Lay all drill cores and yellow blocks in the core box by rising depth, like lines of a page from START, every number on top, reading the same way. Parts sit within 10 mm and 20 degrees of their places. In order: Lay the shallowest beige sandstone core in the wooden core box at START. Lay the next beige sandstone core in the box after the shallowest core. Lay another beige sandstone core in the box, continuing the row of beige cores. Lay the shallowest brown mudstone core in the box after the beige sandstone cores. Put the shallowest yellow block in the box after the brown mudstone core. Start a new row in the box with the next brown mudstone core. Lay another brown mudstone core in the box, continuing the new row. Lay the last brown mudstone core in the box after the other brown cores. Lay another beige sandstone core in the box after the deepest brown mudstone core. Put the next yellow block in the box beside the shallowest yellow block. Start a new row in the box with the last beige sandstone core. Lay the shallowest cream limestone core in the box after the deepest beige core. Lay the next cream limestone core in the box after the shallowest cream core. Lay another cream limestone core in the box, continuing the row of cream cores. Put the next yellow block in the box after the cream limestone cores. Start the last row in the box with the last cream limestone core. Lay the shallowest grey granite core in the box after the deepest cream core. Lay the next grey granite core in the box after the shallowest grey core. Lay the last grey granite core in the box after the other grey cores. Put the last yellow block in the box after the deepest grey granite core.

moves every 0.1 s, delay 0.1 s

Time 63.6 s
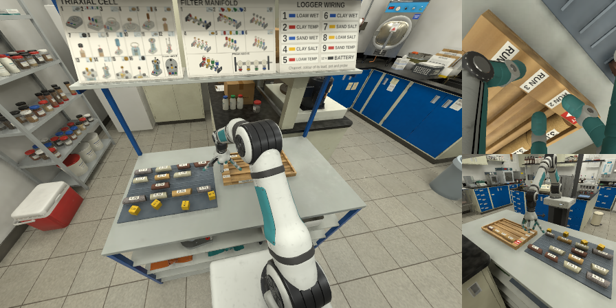C542 R486678418500599512499488599053t500465647i611464631m520527646r480528646l391465633e518561330

R448499469499502501500
R448499469499502500500
R448500469499503500500i502499498
R448500469499503501500
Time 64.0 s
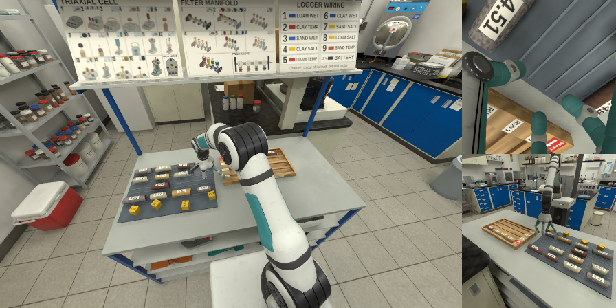C542 R463678404500599511503489599053t500465647i612464630m520527646r480528646l391465633e508560325

R448500469499502501500i501499499
R448499469499502501500
R448499469499503501500
R448500469499503500500
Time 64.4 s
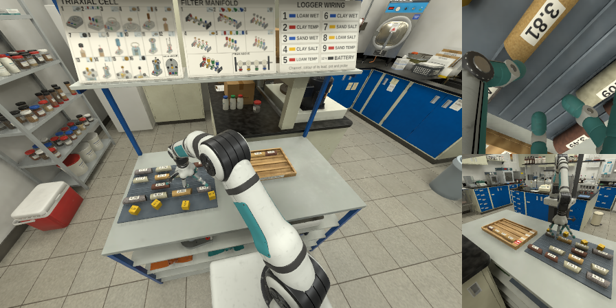C542 R439679391500600510507490599053t500465647i613463629m520527646r480528646l391465633e498563320

R448500469499502500500
R448500468499502501500
R448499468499503501500
R448499469
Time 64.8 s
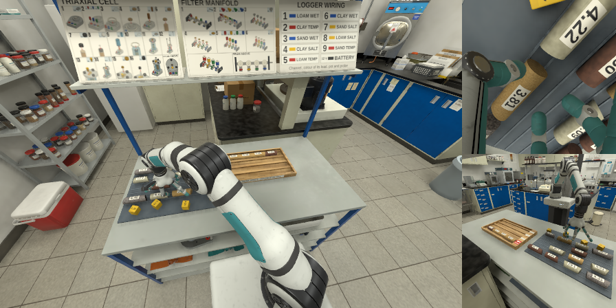C542 R415679377501600509511491599053t500465647i613463629m520527646r480528646l391465633e486570315

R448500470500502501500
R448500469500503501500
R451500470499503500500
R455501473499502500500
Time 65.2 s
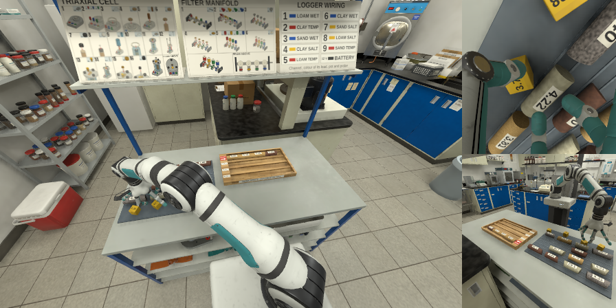C542 R392680364501600508516492598053t500465647i613463629m520527646r480528646l391465633e474582311

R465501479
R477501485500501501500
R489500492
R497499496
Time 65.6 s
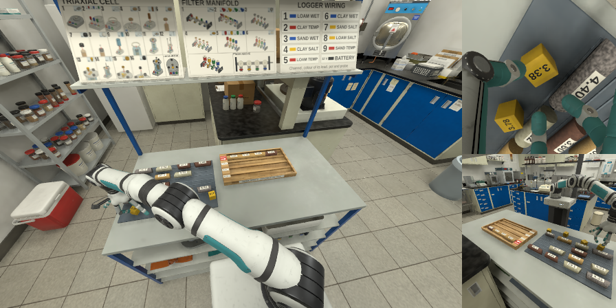C542 R376680355502600507518493598053t500465647i613463629m520527646r480528646l391465633e466599307

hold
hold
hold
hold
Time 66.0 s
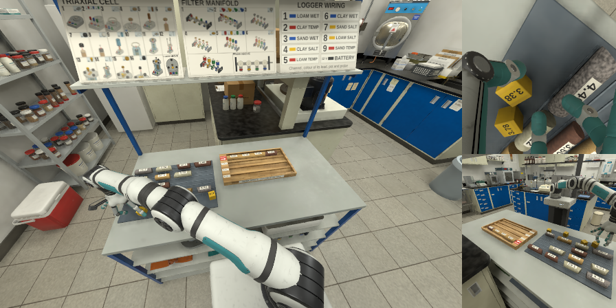C542 R374681354502600507518493598053t500465647i613463629m520527646r480528646l391465633e465600307

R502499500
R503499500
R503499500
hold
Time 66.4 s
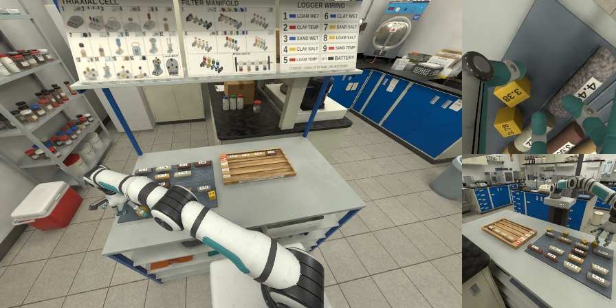C542 R375681355502600507518493598053t500465647i613463629m520527646r480528646l391465633e465600307

hold
R508498498
R514498497500499500500
R520497496500497500500
R524498496500496500500
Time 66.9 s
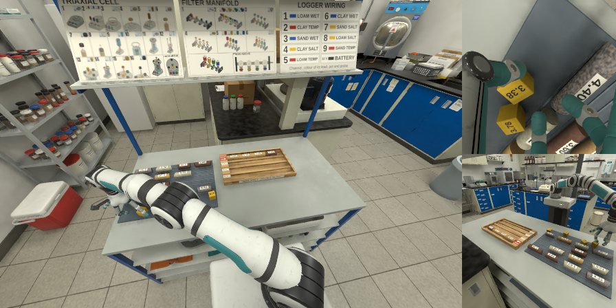C542 R377681354502600507518493598053t500465647i613463629m520527646r480528646l391465633e467595307

R521497496
R515498497500498500500
R508499498
hold
